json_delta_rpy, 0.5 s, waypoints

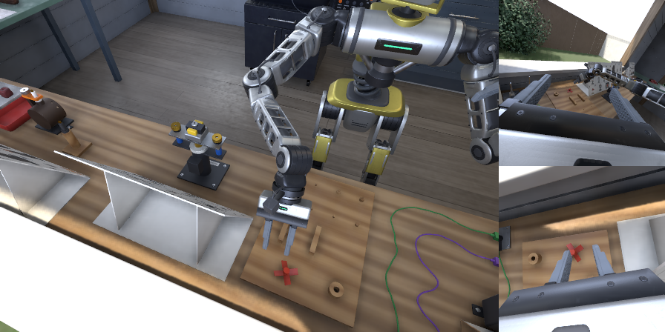R 683 -193 109, 56 2 -83, -1 -100 -4, 40. L 404 177 364, 66 -75 -7, -74 -66 10, 110. Base. Camera 952 -175 716, -61 -19 -77, -30 95 0

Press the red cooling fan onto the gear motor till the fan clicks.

{"right": {"position": {"x": 21.0, "y": 33.1, "z": -40.9}, "rotation": {"roll": -2.0, "pitch": -4.1, "yaw": 5.9}}}
